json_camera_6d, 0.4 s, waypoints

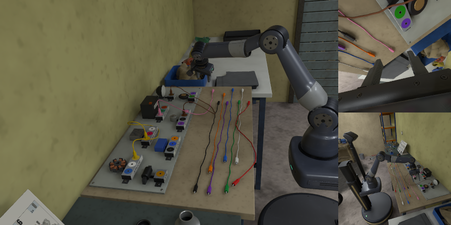R 186 -188 1486, 19 45 87, -86 -36 37, 56. Base. Camera 684, -11 -88 -46
{"arm": {"position": [0.186, -0.188, 1.486], "rotation": [-0.481, 0.816, -0.321, -0.856, -0.359, 0.370], "gripper": 0.056}, "base": [0.000, 0.000, 0.000]}

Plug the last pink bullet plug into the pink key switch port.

{"arm": {"position": [0.241, -0.190, 1.559], "rotation": [-0.061, 0.978, -0.200, -0.971, -0.011, 0.240], "gripper": 0.056}, "base": [0.000, 0.000, 0.000]}
